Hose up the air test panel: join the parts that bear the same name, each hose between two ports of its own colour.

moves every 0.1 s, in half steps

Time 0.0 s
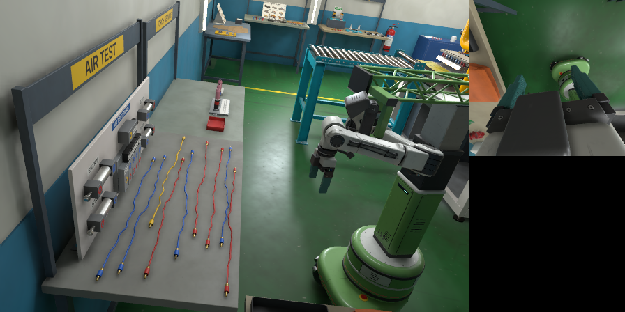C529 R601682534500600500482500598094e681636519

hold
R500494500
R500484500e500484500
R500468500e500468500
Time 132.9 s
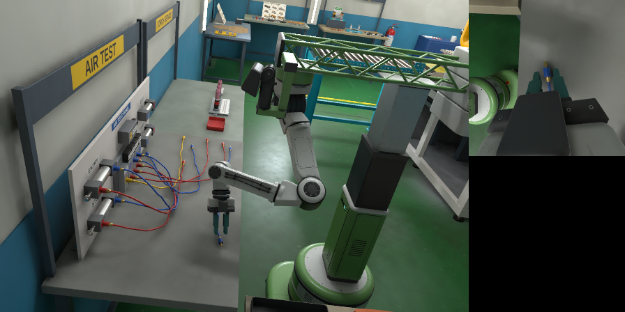C529 R515731507510587452402499479025e586673503

R502506498500498498500
R504516497
R504528499498498498500
R502532500
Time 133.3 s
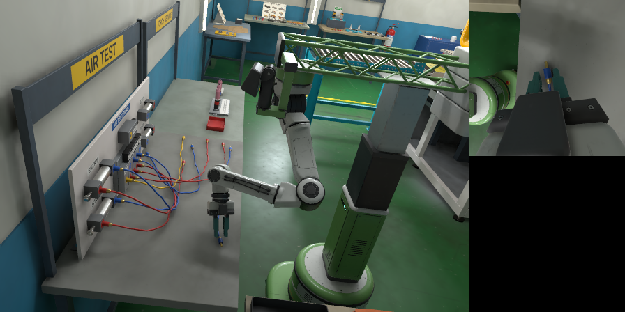C529 R516735507512586451403500477025e586674504

R500528500500498500500
R500518500
hold
hold
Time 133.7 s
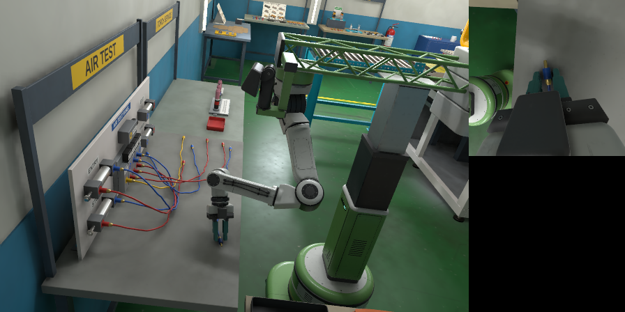C529 R516738507512586451403500476025e586676505

R500500500500500500474
hold
hold
hold
hold
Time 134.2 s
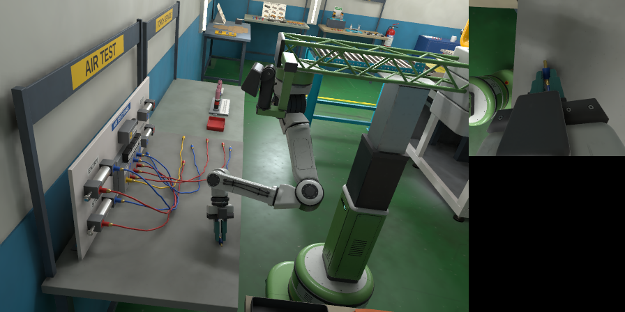C529 R516738507512586451403500476014e586676505

hold
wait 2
R502492500
R500484500500502500500
R494468503500508500500e495482485
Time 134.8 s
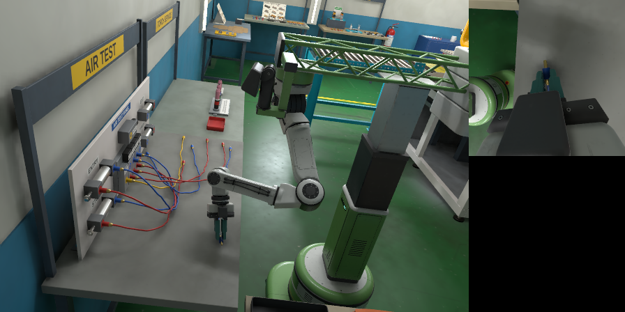C529 R516736507511587451403500478014e586675505

R487458508500516500500
R475456517500526500500
R464460523500534500500
R451464532500536500500
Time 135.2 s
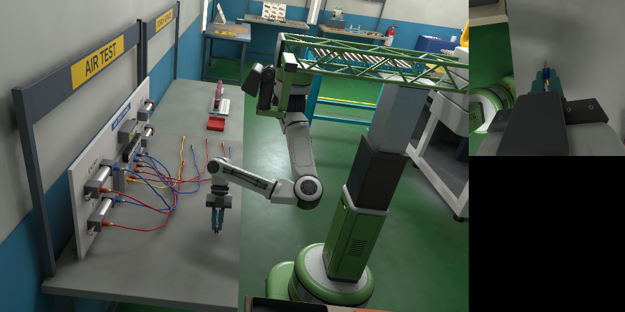C529 R510727511501586450400500498014e583670501

R444466539500538500500
R436468547500538500500e438482483
R430468548500538500500e430482485
R426468551500538500500e425484490
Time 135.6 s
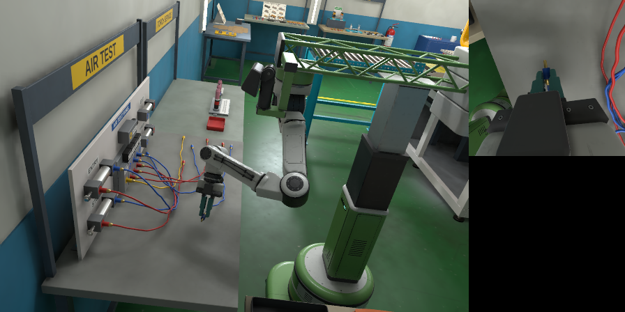C529 R496721520488587451403500525014e571667497

R426468553500538500500e426486494
R427468554500538500500e428484495
R427468554500538500500e426482498
R426470553500538502500e431480501
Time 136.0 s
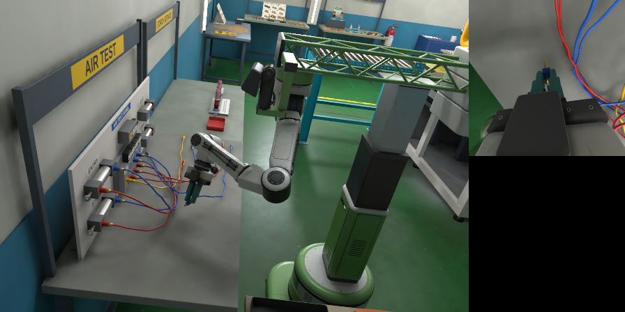C529 R480714531475587456414501550014e555663497

R429472554500540502500
R429476554500540500500
R429482554500538500500
R427488554500538500500
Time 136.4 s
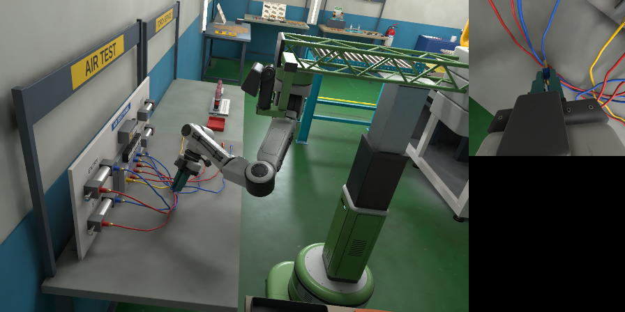C529 R465710543464586465431501572014e541660498

R429490554500538502500e443482513
R429492554500538502500e444478515
R429490556502538500500
R429492556502538500500
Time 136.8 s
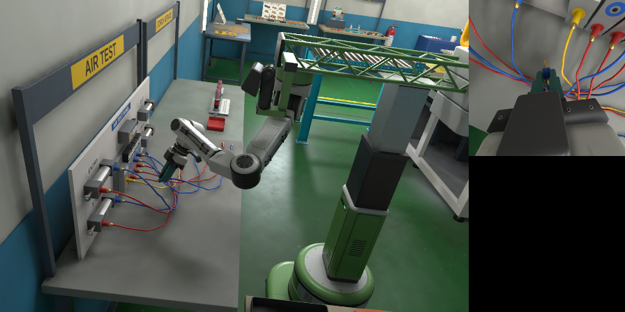C529 R450708554456587477453500589014e528656502

R431492554500538502500
R434492551500538502500
R442494550500540500500e460480516
R451496542500540500500
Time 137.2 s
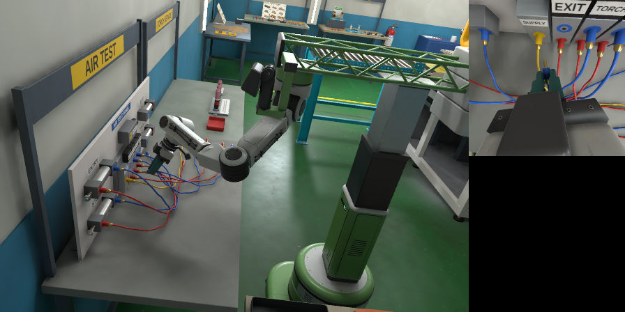C529 R437707565451587490480501598014e519653506

R458496534500538502500
R466496525500532502500
R471496518500524500500
R476498511500514500500
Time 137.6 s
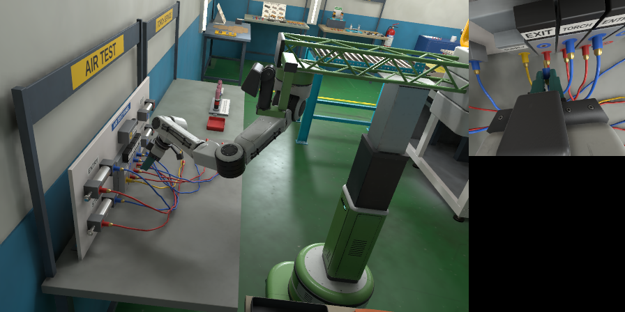C529 R430706570450586500501501600014e515651508

R481498506
R488500500
R494500499
R498500500
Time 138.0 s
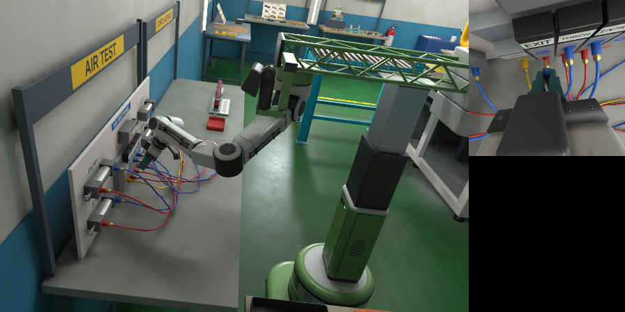C529 R427706570450586501502500600014e513651509

hold
hold
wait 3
R487500498502502498500
R477500498
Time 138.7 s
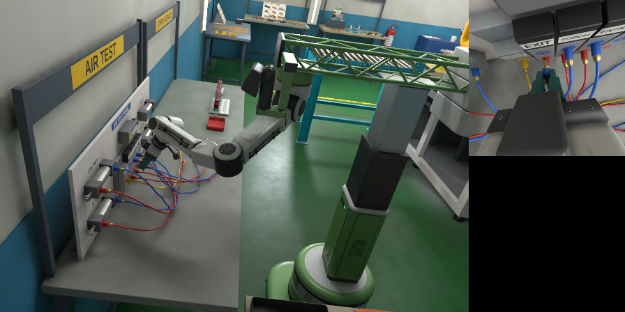C529 R427707570450587501502500600014e513651509

R473500499e485492509
R478498500e485492509
R478498500e487494508
R476498501
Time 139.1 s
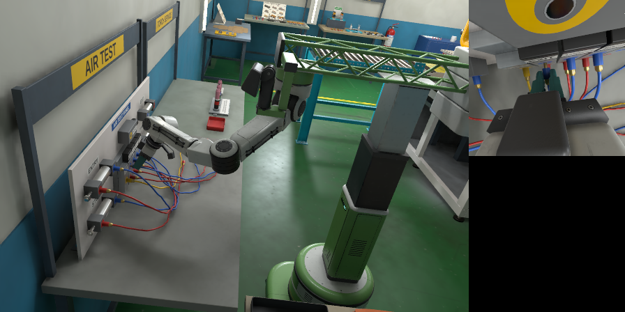C529 R422707570451587502503500600014e510650511

R470498502500502502500
R468498502
R465498500
R469498500
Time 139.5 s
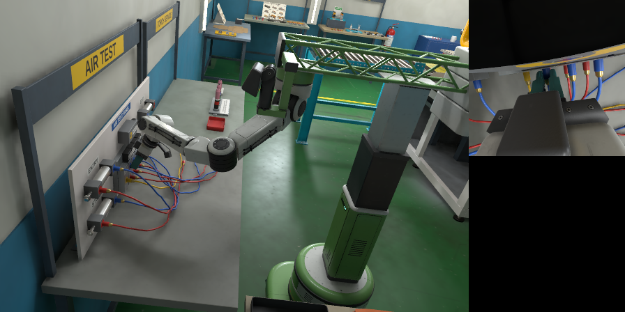C529 R419707570454589502503500600013e507649513

R469498500
hold
R482498499
R492498500
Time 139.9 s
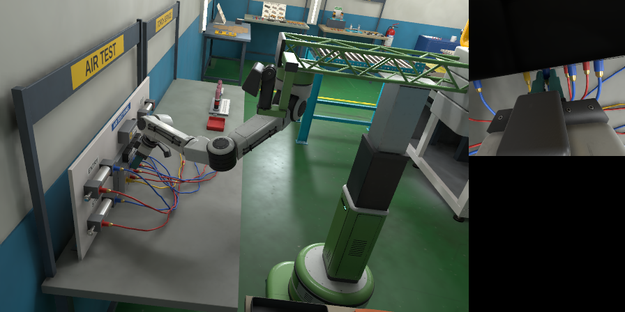C529 R419707570454589502503500600013e507649513

R498498500
R500498500
hold
hold
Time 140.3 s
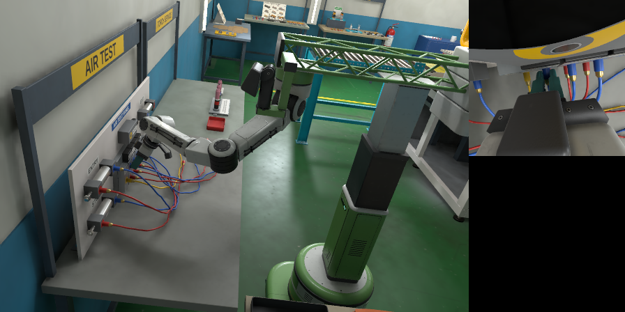C529 R419707570451587502503499600013e509650512

R500498502500500502513
hold
hold
hold
hold
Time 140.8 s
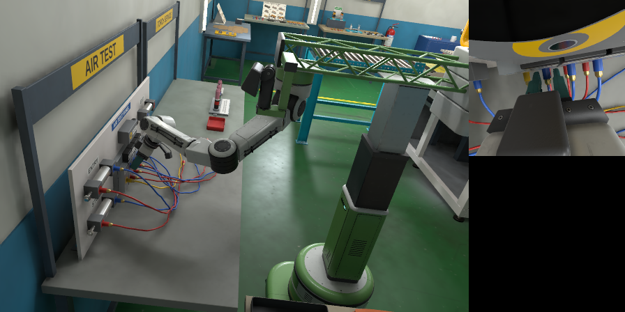C529 R419707570450587502503499600026e509650512

hold
R502498500
R504494499
R508486500500502500500
R517472505500504500500e506480487
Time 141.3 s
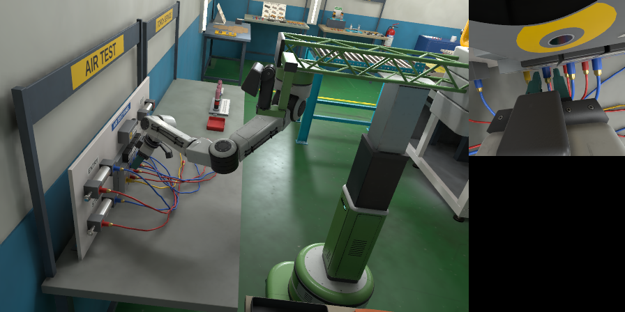C529 R420705570450587502504499600026e510650512

R529462515500510500500
R536464538498522500500
R538474562498532500500
R538486584500536500500e484494511
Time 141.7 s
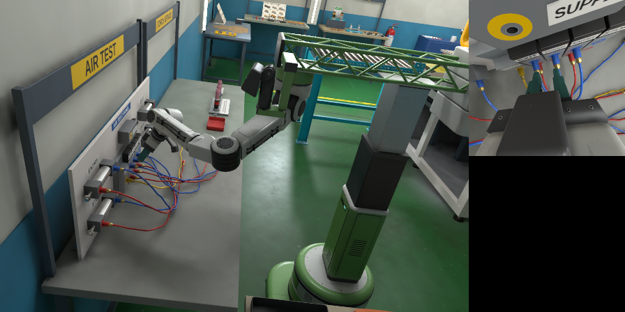C529 R427699578451587509518500598026e510646510

R537496601500536500500e472498524
R537506611500534500500e464504535
R536512613500532500500e459510544
R534516614500530500500e458514549
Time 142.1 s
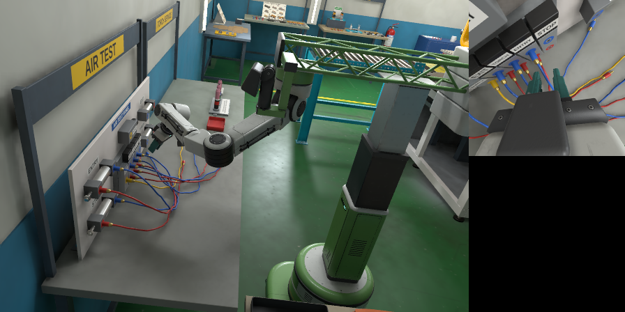C529 R435699600454587520541500591026e503647516

R534520614500530500500e457514553
R533522612500532500500e458514557
R531524612500532500500e459516563
R529524613500530500500e460516569
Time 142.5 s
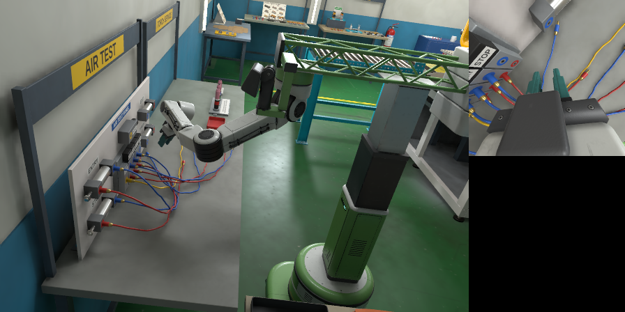C529 R441704623460587530561501579026e494650528

R527526613500530500500e461516573
R527526611500530500500e463514576
R527524611502530500500e468516579
R527524613500532500500e471512583
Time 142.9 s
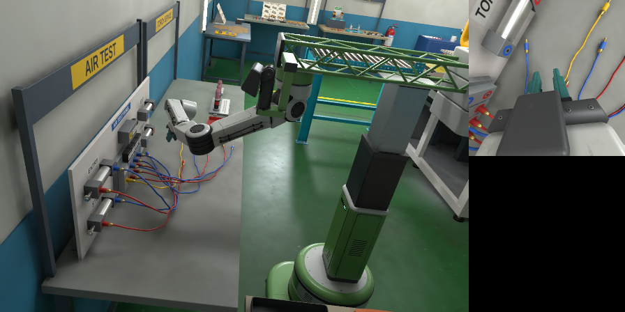C529 R447709647468587538576501564026e486653544

R525524613500532500500e474514588
R523524612500530500500e478512590
R521524612502530500500e483512593
R521526612500530502500e488510596
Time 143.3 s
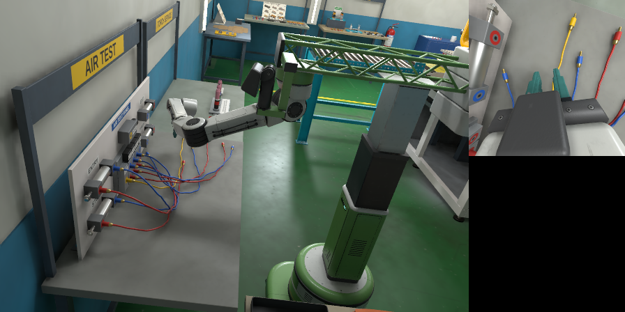C529 R452715671477587544589500545026e481655564

R521526612500532502500e493510603
R519526610500532500500e501512604
R514528607502534500500e509516602
R510532596502534500500e516518597
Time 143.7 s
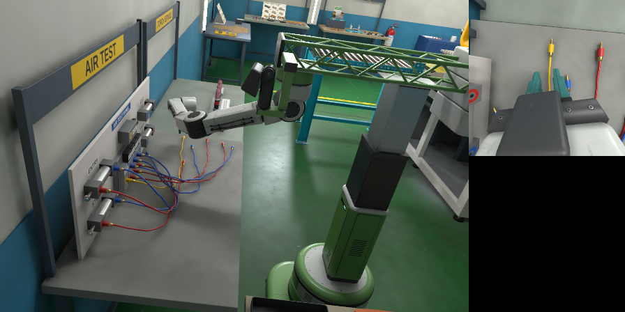C529 R456721694488587548597500523026e481658586

R505534580500534502500
R500534555500528502500
R494532536502522500500
R491522518502512500500
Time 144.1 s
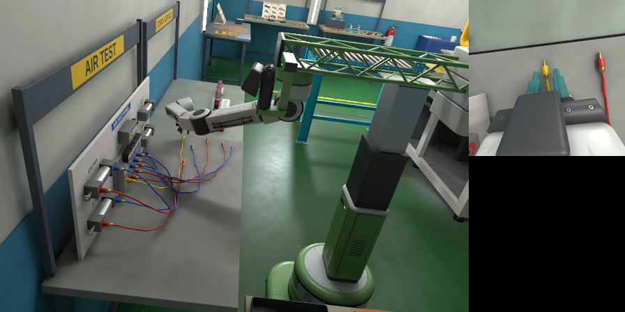C529 R456728707498587550600500502026e486662601

R493514507500506502500
R494506501500502502500
R498502500
hold
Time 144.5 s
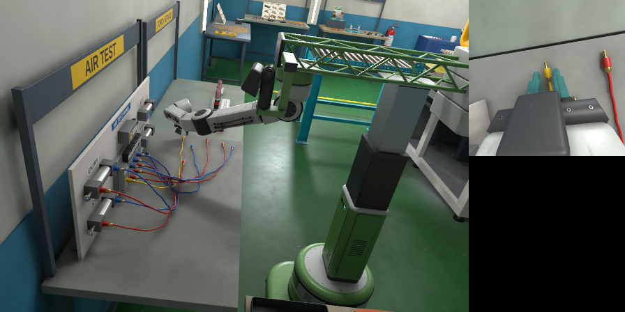C529 R455730708499587550600501499026e487663604

hold
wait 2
R500508500
R500518500500498498500
R500530500500496498500
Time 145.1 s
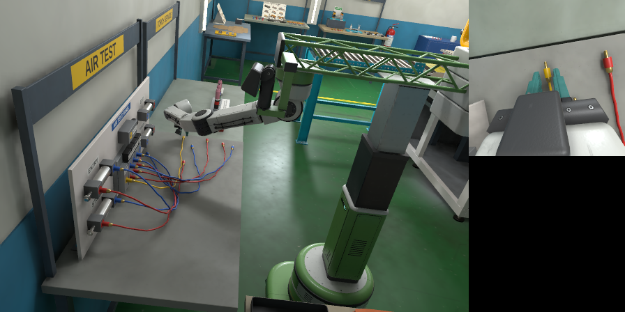C529 R455732708500587550600501500026e488663604

R500536498
R500532498500496500500
R500520500
hold
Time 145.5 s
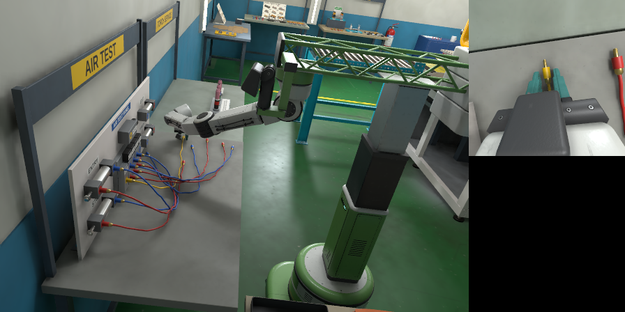C529 R455738708499587550600500503026e490666606

hold
hold
R500498500500500500473
hold
hold
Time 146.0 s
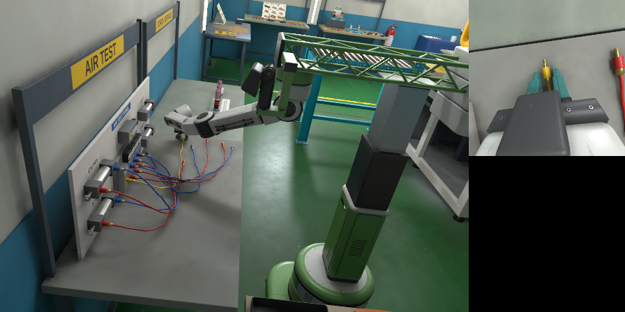C529 R455738708499587550600500503021e490667606

R500500500
hold
hold
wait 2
R500494500
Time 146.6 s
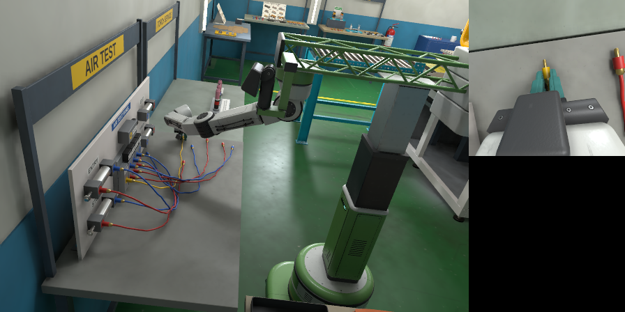C529 R455738708499587550600500503014e490667606

R500484500
R497460493500494500500
R494442481500486500500e470468459
R490430459500476500500
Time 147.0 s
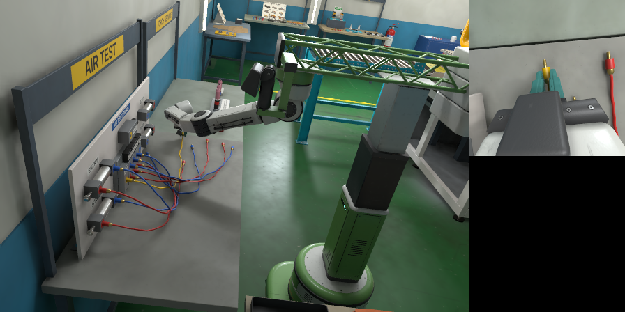C529 R454729705495587550600500510014e487663602

R488430437500470498500
R483436420500466498500
R481444408500468498500e478466404
R481450400500470500500
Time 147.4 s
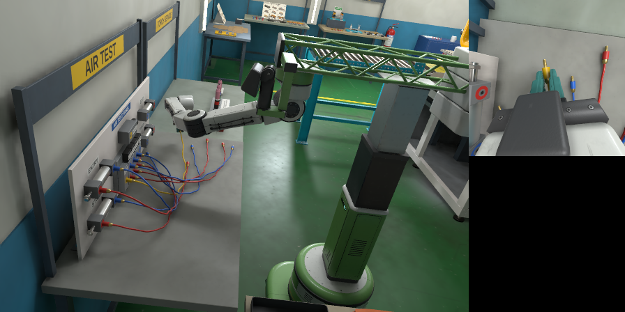C529 R451717688484586548595500532014e480656583

R481452398500470500500
R481454398498470498500
R481456398498472498500e504472412
R480458396500472500500e508470411
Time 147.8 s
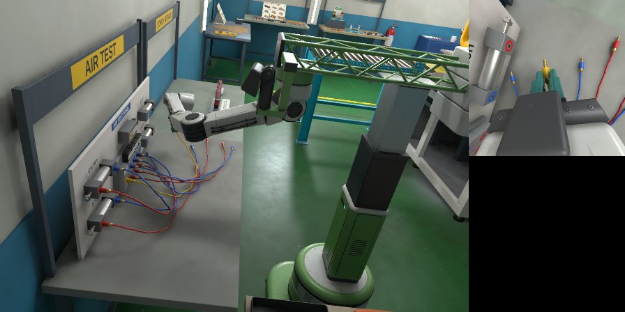C529 R447707666474587543586500552014e480651563

R482458393500472500500
R482458393500472498500
R480460396498470498500
R480462396498470500500e524474424
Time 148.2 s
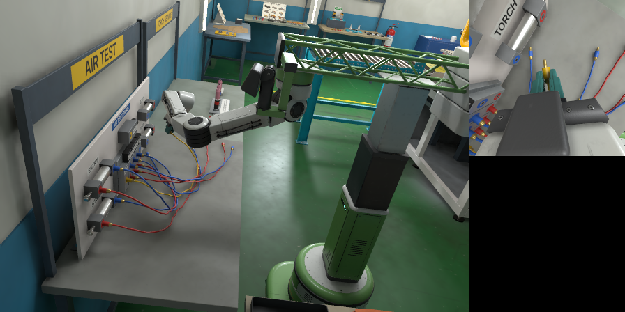C529 R443699644466587536573500569014e484646545

R480462394500470500500e528470423
R482462392500470500500
R482462393500472500500
R482464393500472500500
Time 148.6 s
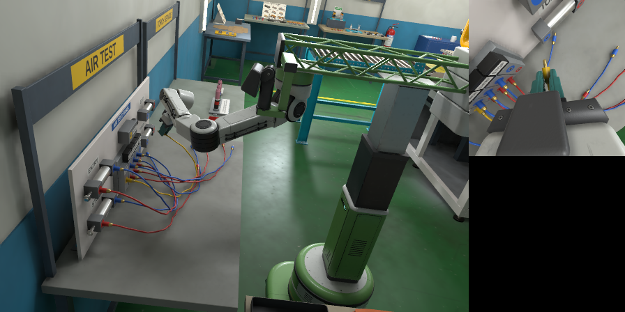C529 R439691621459587529557500582014e491642529

R482466392500470498500e540476440
R482466392498470498500e540470442
R482466392498470500500e543476445
R482468392500470500500e545478447
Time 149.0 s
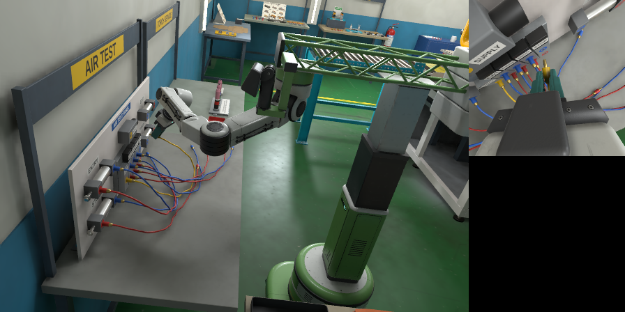C529 R435684599454587519537500593014e500637516

R484468393500468500500
R485466401500466500500
R485464411498464500500e528506476
R485464434498468500500e514508489
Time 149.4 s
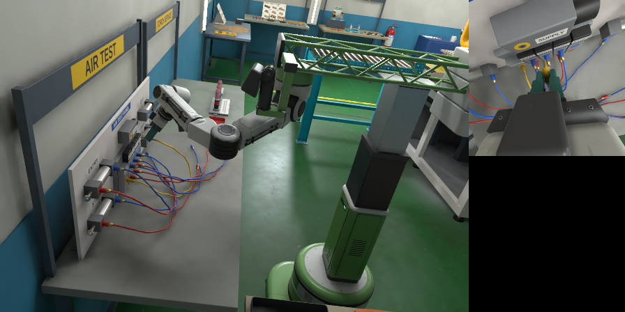C529 R432677579451587507513500599014e508635508

R485470454500474500500
R481480477500486500500
R480492494
R486498503
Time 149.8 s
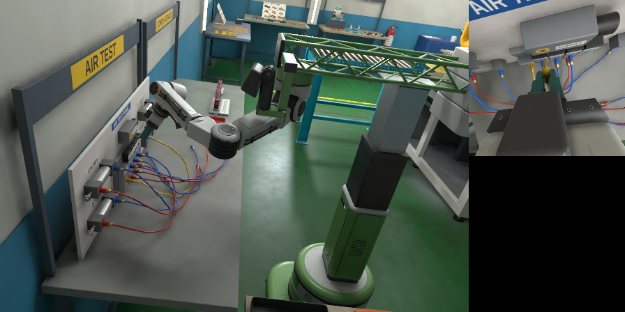C529 R428674574451587502505500600014e508634508

R492498501500500500500
hold
hold
hold
R492498500
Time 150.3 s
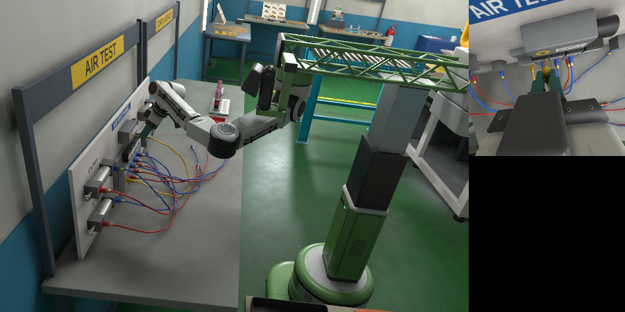C529 R427673574451587502504500600014e507634509

R482498499500498500500
R478498500
R480498502
R478498502
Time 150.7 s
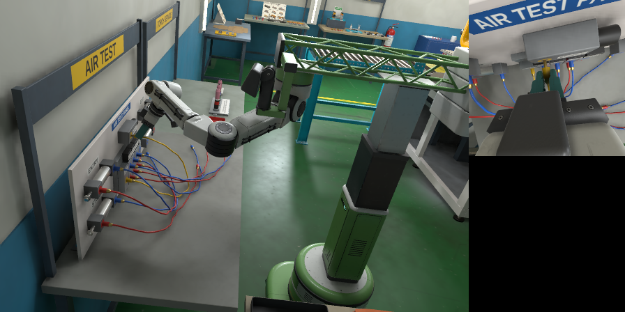C529 R423673574451587502504500600014e505634511

R476498501
R470498502
R468500502499498504500e486494513
R465500500499498506500e486492513
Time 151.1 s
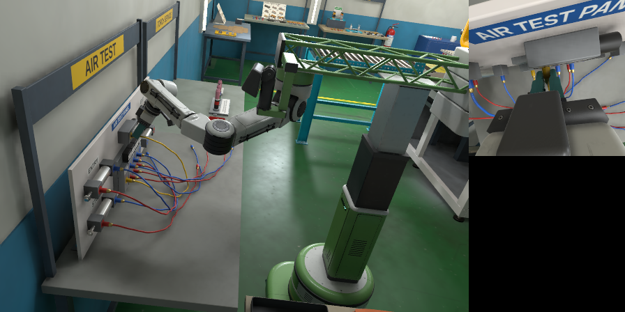C529 R420673575453588501503500600014e503633513

R469500500
R469498500
R471498499
R482498499
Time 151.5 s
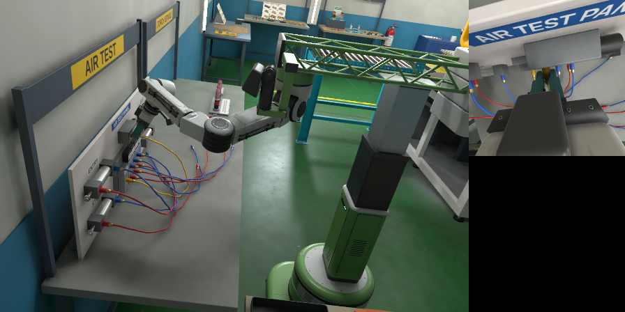C529 R420673575455589501503501600014e502632514

R492498500
R498498500
R500498500
R500498500
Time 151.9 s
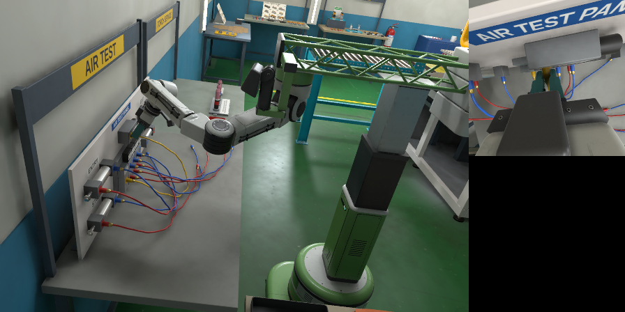C529 R420673575451587501503500600014e503633512

hold
hold
R500498500500500502514
hold
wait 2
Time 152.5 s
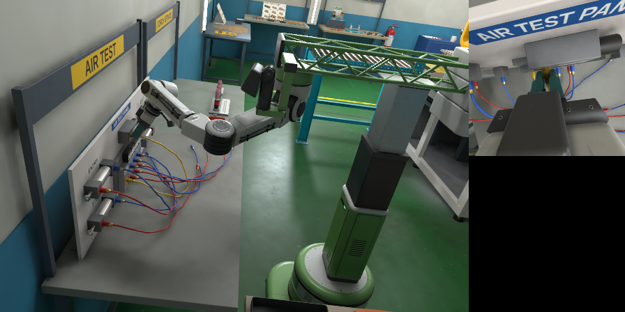C529 R420673575450587501503500600014e503633512

R502498500500500500500
hold
R502496500
R506490501
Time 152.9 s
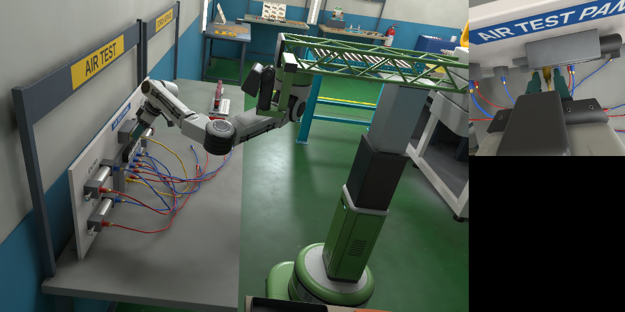C529 R420673575450587501503500600028e504633512

R514482501500502500500
R525472503500506500500e511510492
R537468511500514500500e513516492
R545474524500526500500
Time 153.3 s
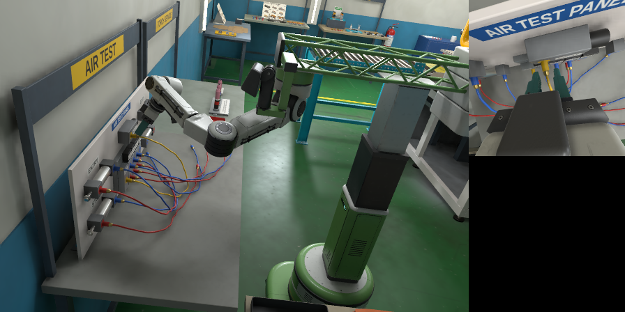C529 R425668576450587504508500600028e505634511

R554488537500534500500
R560504548500538500500
R566524557500540500500
R569542562500540500500
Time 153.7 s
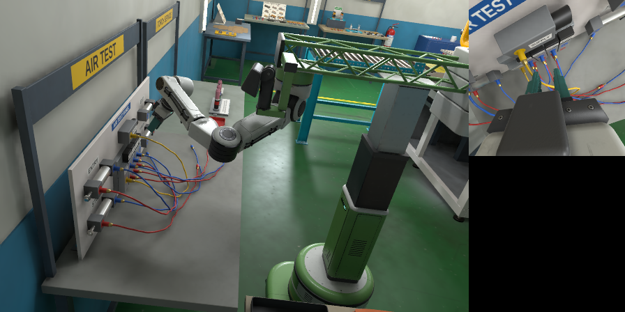C529 R437668585453587516534500594028e509638508

R569556566500540500500e514538497
R568562567500540500500
R567566565500538500500
R565568565500538500500
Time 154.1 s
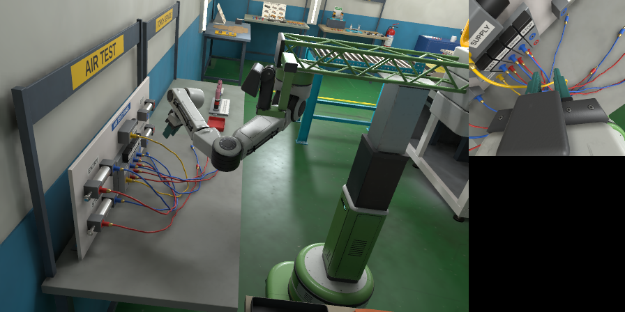C529 R451681599459587529559501581028e511647509

R563566565500540500500
R561566566500540500500
R559566566500538500500e498538521
R559566566502538500500e494534523
